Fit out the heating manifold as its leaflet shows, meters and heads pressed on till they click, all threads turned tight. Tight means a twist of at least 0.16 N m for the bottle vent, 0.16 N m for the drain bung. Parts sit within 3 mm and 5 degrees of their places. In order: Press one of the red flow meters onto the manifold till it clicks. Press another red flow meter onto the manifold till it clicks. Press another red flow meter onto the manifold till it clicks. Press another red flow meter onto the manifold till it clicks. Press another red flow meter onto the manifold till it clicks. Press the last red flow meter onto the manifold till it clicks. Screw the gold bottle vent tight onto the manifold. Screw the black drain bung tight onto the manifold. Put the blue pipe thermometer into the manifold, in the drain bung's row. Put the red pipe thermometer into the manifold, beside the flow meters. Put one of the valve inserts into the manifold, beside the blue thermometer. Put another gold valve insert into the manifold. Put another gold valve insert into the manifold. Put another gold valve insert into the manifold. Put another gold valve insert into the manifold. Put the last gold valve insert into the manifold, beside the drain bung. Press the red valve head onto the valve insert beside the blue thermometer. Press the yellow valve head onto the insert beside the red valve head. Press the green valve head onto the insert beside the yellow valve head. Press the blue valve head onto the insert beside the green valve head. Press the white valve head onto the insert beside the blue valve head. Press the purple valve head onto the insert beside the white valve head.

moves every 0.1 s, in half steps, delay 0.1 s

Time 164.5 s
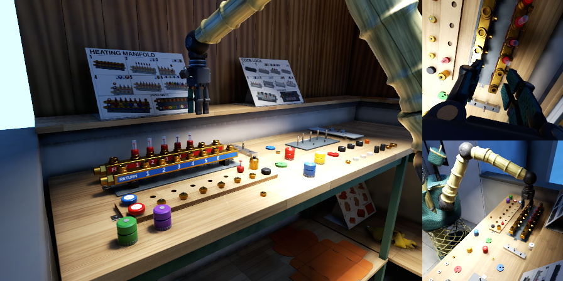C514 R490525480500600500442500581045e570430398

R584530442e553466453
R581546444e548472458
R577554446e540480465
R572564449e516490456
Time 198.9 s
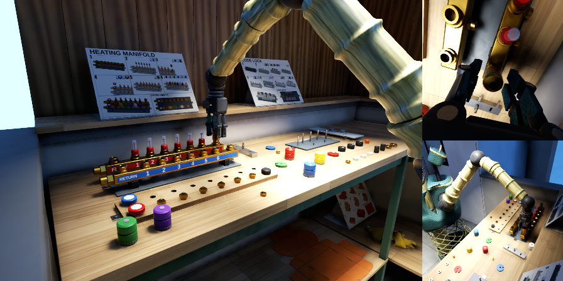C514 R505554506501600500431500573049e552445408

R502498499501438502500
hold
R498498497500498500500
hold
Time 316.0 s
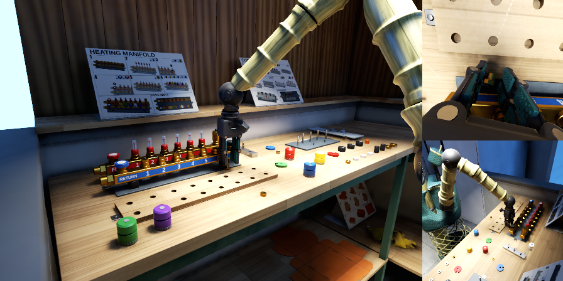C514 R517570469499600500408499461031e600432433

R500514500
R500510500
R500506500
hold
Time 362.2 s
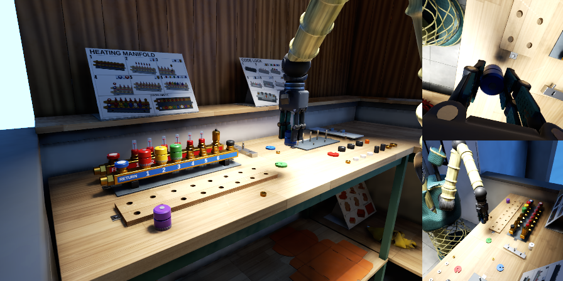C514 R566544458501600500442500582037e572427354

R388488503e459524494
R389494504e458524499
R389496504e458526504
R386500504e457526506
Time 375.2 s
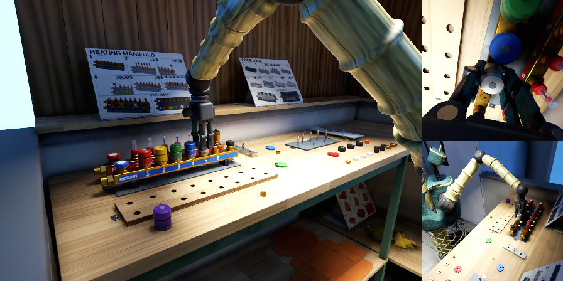C514 R493555468505600505442499581037e534455363

R498502501e493508495
R498496501e494506494
Re498502497
R500494500
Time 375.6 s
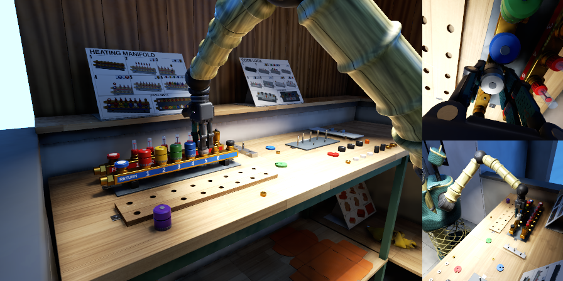C514 R493555468506600505442500582037e534456362

hold
hold
R500498500
R500502500502500499519
hold
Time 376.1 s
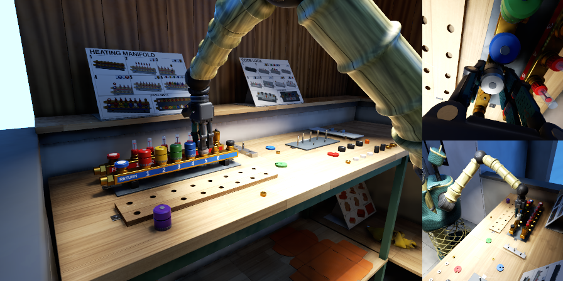C514 R493555468506600505442500582037e534456362

hold
hold
R499494498
R498470497
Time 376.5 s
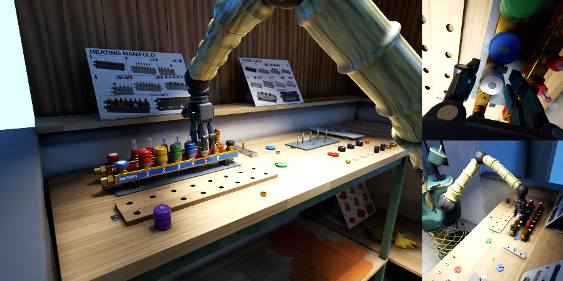C514 R493555468507600505442499582056e533456362

R495440491e518482487
R493412481e524476477
R489400469e528476468
R482406450498500501500e529478455
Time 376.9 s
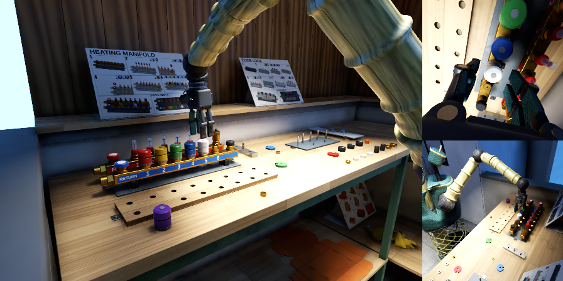C514 R491541466506600506442499582056e537453359

R483424438
R488456456e532472479
R495486484e538462517
Re542458536
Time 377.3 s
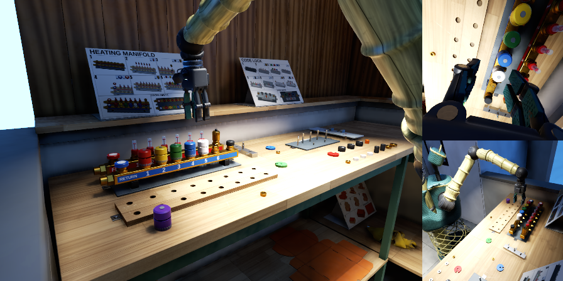C514 R489527455506600505442499582056e544448351

Re542460540
Re542462540
Re543464542
Re544466544
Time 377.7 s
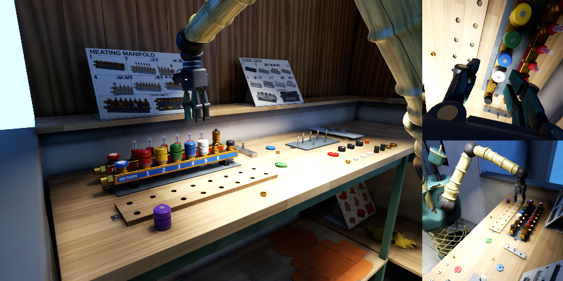C514 R489528456506600505442500582056e552439359

R497500488498500501503e540470530
R488496444
R479494404499500503505
R476506387499498503500
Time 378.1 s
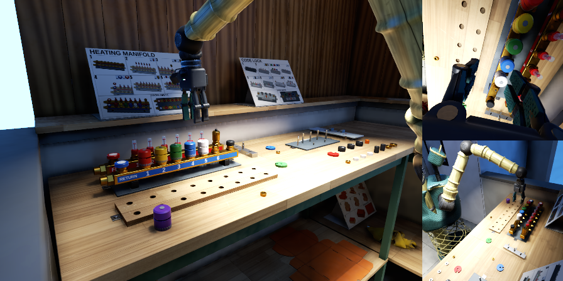C514 R487528449506600504442500582062e560433363

R479522392498500504503e509504432
R479536401496500505500e510504446
R478542399496500505500e522492471
R482542397e529482495
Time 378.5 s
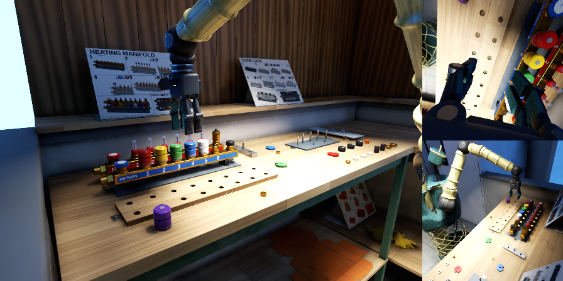C514 R482533425503600503442499581066e563433349

R481544400497500502500e524488493
R480550403495500503500e518492499
R479552401496500505500e515492505
R482552402e508492509
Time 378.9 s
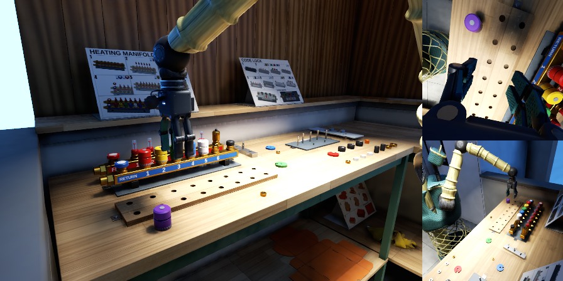C514 R478544404501600501442500581066e568431346

R483554408e500496516
R482560413e489504509
R485562426e483508510
R490556450e480508521
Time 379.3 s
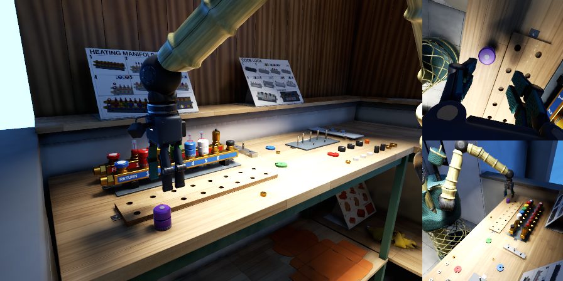C514 R475556384500600501442499581066e568431347

R495544475e482508520
R499522494
hold
R502498499
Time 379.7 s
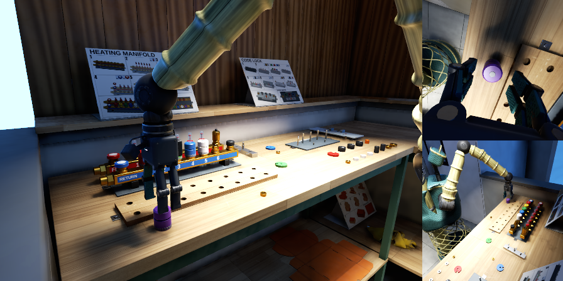C514 R474564379500600500442500581066e564433349

hold
R500506500
R499520498
R498532497
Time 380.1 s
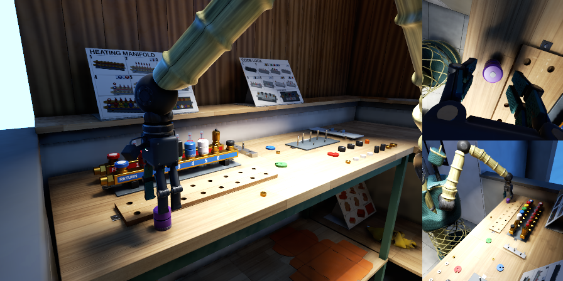C514 R474564379500600500442500581066e564433350

R499538498
R500534500500500500487
R502522499
R502512499
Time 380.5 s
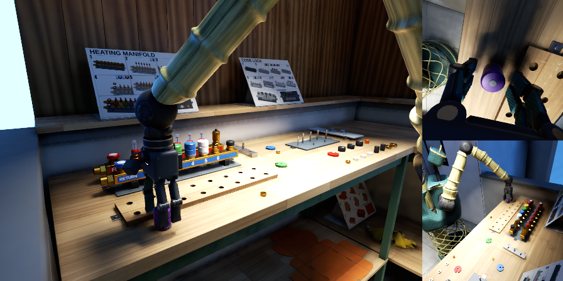C514 R473572379500600500442500581058e560435351

hold
hold
R499498498500500500460
R499500498500500500460
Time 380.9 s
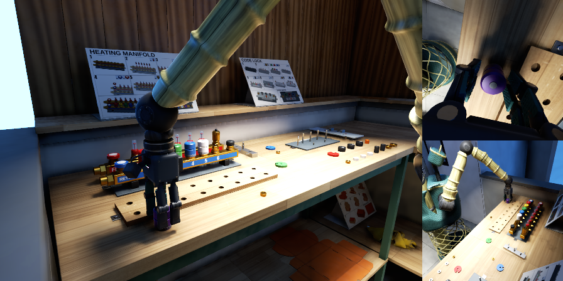C514 R474573379500600500442500581049e559436351

R500500500500500500460
hold
R500498500
R500486500
R500468500
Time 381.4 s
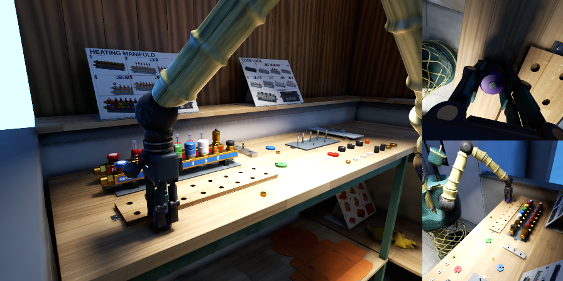C514 R473573378500600500442500581037e559436351

R502440503e532480491
R505418513e543474491
R510406529e549470504
R516408547e548470518
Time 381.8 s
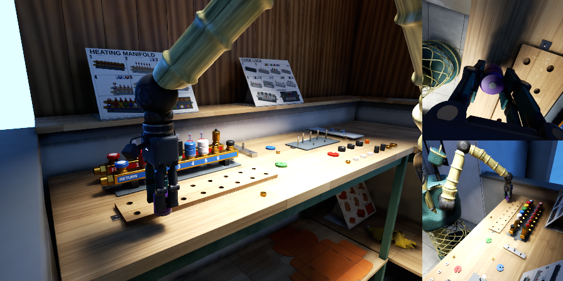C514 R474561380500600500442500581037e566432350

R520422567e541474531
R526434580e538478541
R528446588e532480546
R530456591e527484547
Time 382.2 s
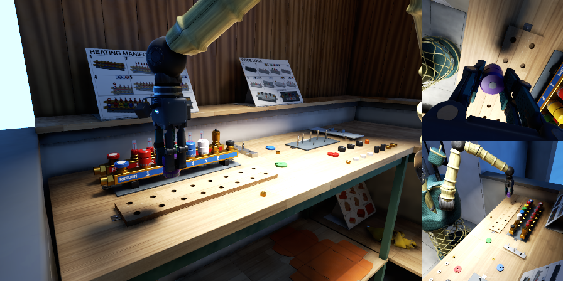C514 R478544393500600500442500581037e575425357

R530464596e524486549
R534468598e520488551
R534472598e519490552
R532476599e518494554
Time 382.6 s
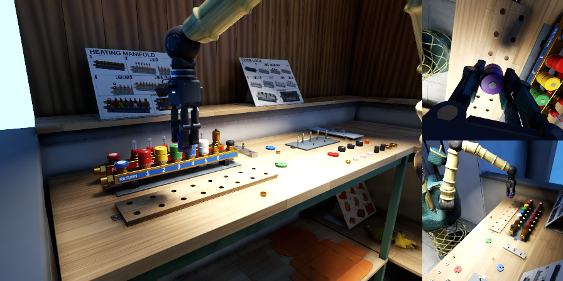C514 R485535414500600500442500581037e581422368

R532480599e516496555
R533484601e513498555
R533488601e512500556
R533490601e511504558
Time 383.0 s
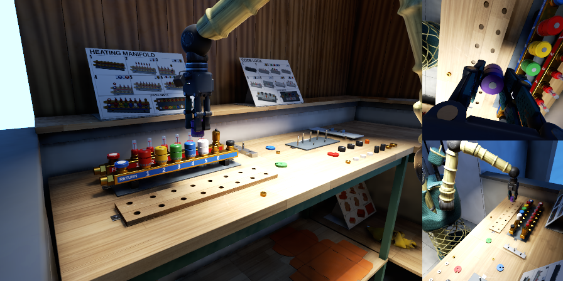C514 R492530436500600500442500581037e585421381

R534496603e509506559
R533504601e507508560
R532518599e502512563
R530534591e497516562
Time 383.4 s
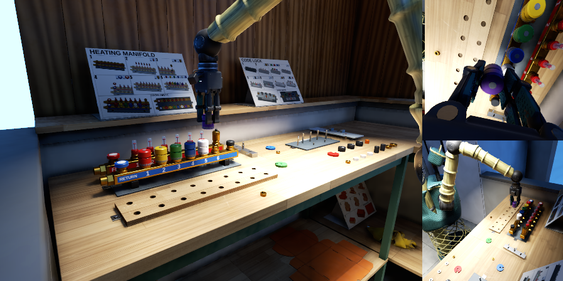C514 R499530459500600499442500581037e587422395

R524556574e488520558
R516570551e482520548
R509566527e479518531
R502550508
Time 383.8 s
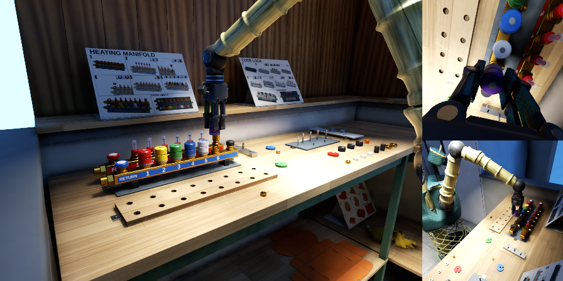C514 R504543476500600500442501581037e584427409

R502524499
hold
hold
hold
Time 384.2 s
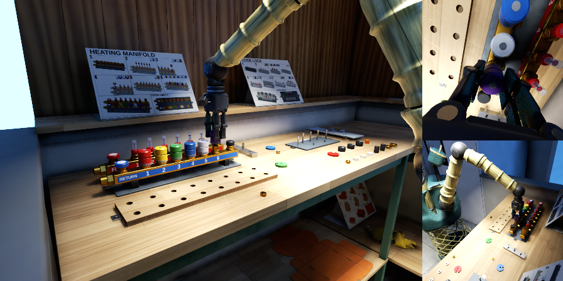C514 R505548477500600500442500581037e583428410

hold
hold
R499498498
R498498497
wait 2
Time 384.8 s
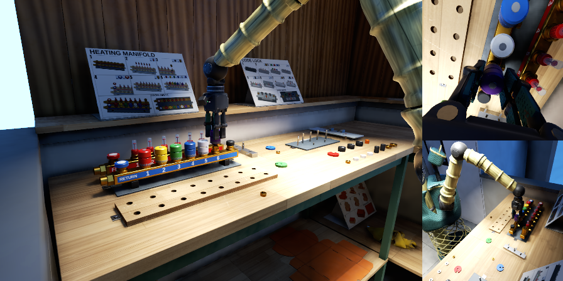C514 R504548476500600500442500581037e583428410

hold
R502504499
R500508500
R500512500
R500514500
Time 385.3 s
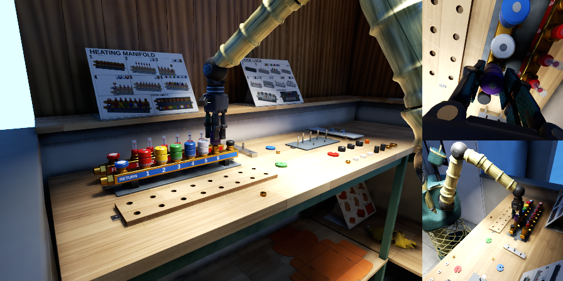C514 R504549476500600500442500581037e582428410

R502516499
R502516499
R500518500
R499520498
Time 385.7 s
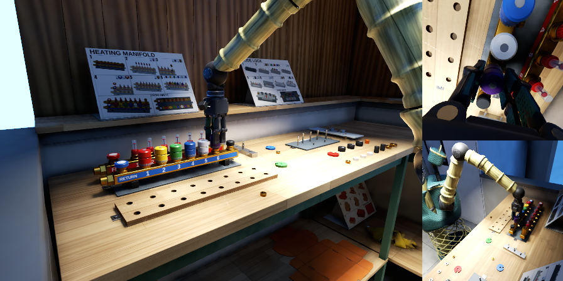C514 R504552476500600500442500581037e581429411

R499520498
R499524498
R499526498
R500528500
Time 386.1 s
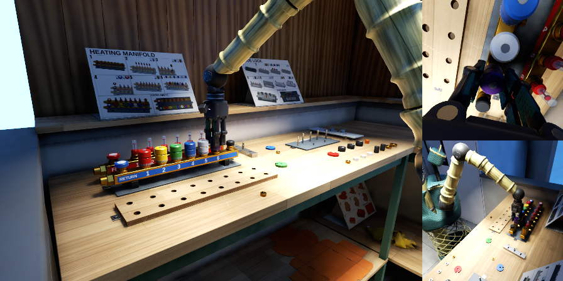C514 R504554476500600501442499581037e580430412

hold
hold
R499514498
R499508498
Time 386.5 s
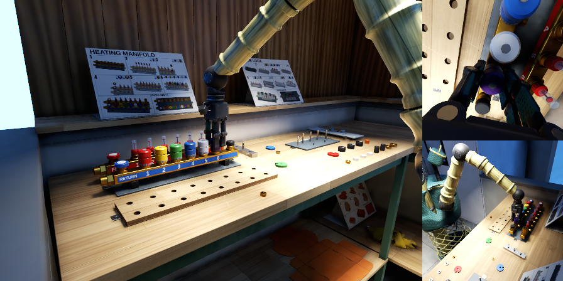C514 R504555476500600501442499582037e580430412

R499500498
R499494498
hold
hold
